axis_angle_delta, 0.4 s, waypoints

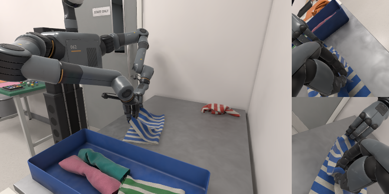R 428 -24 896, -1 5 -100, -26 96 5, 0, tips 17 43 121, 25 58 124, 6 58 125, -13 53 121. L 373 146 893, 1 -2 -100, -9 100 -2, 0, tips 17 -43 121, 24 -57 124, 6 -57 124, -13 -52 121. Base. Camera 855 -632 1260, -46 83 -32, 88 48 0

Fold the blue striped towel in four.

right position: 3.8 1.2 4.6; thumb: 0.2 1.6 -0.7; index: -0.1 -1.3 -0.4; middle: 0.0 -0.6 -0.2; ring: 0.0 -0.1 0.0
left position: 4.1 1.2 5.0; rotation: 0.24 0.95 -0.20 0.1; thumb: 0.2 -1.5 -0.7; index: -0.1 1.2 -0.5; middle: 0.0 0.5 -0.2; ring: 0.0 0.0 0.0
base: 0.0 0.0 0.0
